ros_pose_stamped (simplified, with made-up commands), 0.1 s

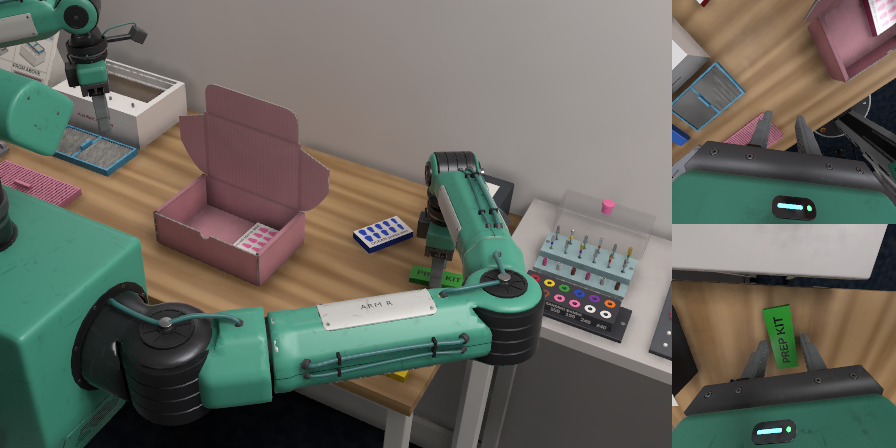R 649 -374 24, 0 0 -100, -97 -22 0, 47. L 551 264 186, -1 -11 -99, -73 -68 8, 34. Base. Camera -449 -711 993, 71 35 -61, 47 -88 4
right_pose: {position: {x: 0.6486, y: -0.3740, z: 0.0239}, orientation: {x: 0.782, y: -0.623, z: -0.002, w: 0.002}}
right_gripper: {position: 0.0467}
left_pose: {position: {x: 0.5512, y: 0.2636, z: 0.1857}, orientation: {x: 0.916, y: -0.399, z: 0.016, w: 0.051}}
left_gripper: {position: 0.0343}
base: {forward: 0.0000, left: 0.0000, turn_left: 0.000}

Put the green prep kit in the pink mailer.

right_pose: {position: {x: 0.6485, y: -0.3734, z: 0.0155}, orientation: {x: 0.783, y: -0.622, z: -0.001, w: 0.001}}
left_pose: {position: {x: 0.5508, y: 0.2639, z: 0.1858}, orientation: {x: 0.916, y: -0.399, z: 0.016, w: 0.051}}
